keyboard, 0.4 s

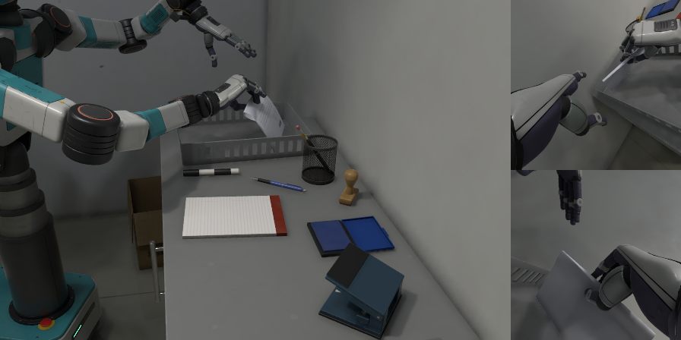R 8 464 1297, 76 50 40, 37 -85 37, 6, tips 15 26 122, 21 53 120, 5 41 111, -10 40 108, -27 60 108. L -98 412 1463, 8 100 -2, -96 8 27, 93, tips 15 -29 122, 27 -140 92, 5 -150 97, -18 -142 93, -38 -121 81. Camera 1349, 1 47 88, 100 -1 0

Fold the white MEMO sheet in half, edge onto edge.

R> a8 f5 x1 L> a1 w1 x1
